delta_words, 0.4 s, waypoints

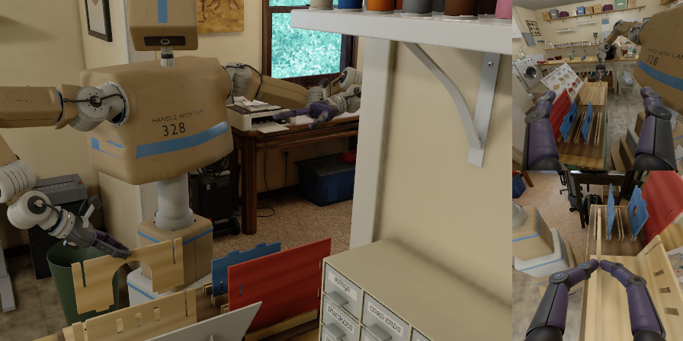R -306 580 1018, 68 62 38, 49 0 -87, 0, tips 0 -6 145, 0 10 145. L 107 347 1324, -79 13 -60, -60 5 80, 126, tips 0 75 146, 0 -74 147. Base. Camera 777, 0 35 94, 100 0 0

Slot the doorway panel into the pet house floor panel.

R left 30 down 25 near 17 tipaway 0 open 1t500524485i500464477 L right 0 tipaway 0
